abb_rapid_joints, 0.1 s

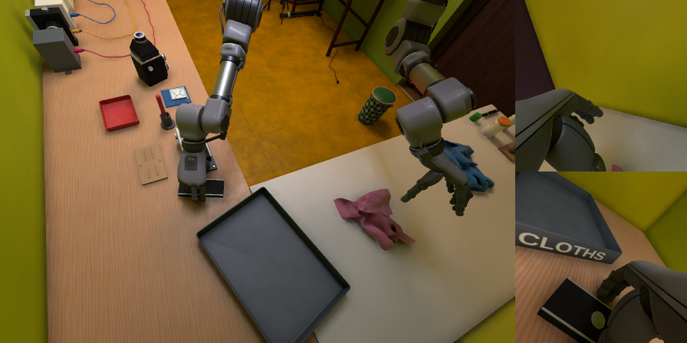R joints 19 7 50 22 -32 -22, 551 -325 20, 2 0 -100, 99 13 2, 74, tips 15 2 124, 25 91 125, 5 92 126, -11 40 66, -27 38 59. L joints 12 -3 92 133 71 -90, 583 275 210, 49 10 -87, -16 -97 -20, 96, tips 15 12 123, 26 -105 124, 5 -106 125, -16 -106 122, -40 -102 103. Torso joints 656. Base. Camera 845 -187 694, -49 4 -87, -12 99 11
T_ROB_R: MoveAbsJ [18.6,7.3,50.4,21.9,-32.5,-22.2], vmax, fine, tool0;
T_ROB_R: g_MoveTo 74.1;
T_ROB_R: Set_thumb [15.2,2.2,124.4];
T_ROB_R: Set_index [24.5,91.1,125.3];
T_ROB_R: Set_middle [5.0,91.5,125.7];
T_ROB_R: Set_ring [-11.3,40.2,65.8];
T_ROB_R: Set_little [-27.0,37.6,59.5];
T_ROB_L: MoveAbsJ [12.0,-3.1,92.0,132.6,70.6,-90.2], vmax, fine, tool0;
T_ROB_L: g_MoveTo 96.0;
T_ROB_L: Set_thumb [15.0,12.0,123.1];
T_ROB_L: Set_index [25.9,-105.4,124.4];
T_ROB_L: Set_middle [5.0,-106.2,125.3];
T_ROB_L: Set_ring [-16.1,-106.4,121.7];
T_ROB_L: Set_little [-39.7,-102.0,103.2];
Set_torso [655.8];
Set_base [0.0,0.0,0.0];

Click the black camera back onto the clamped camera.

T_ROB_R: g_MoveTo 64.6;
T_ROB_R: Set_thumb [15.1,7.0,124.4];
T_ROB_R: Set_index [23.6,86.4,125.3];
T_ROB_R: Set_middle [5.0,86.6,125.7];
T_ROB_R: Set_ring [-11.4,40.2,65.9];
T_ROB_R: Set_little [-27.3,37.3,59.0];
Set_base [-0.1,-0.2,0.0];
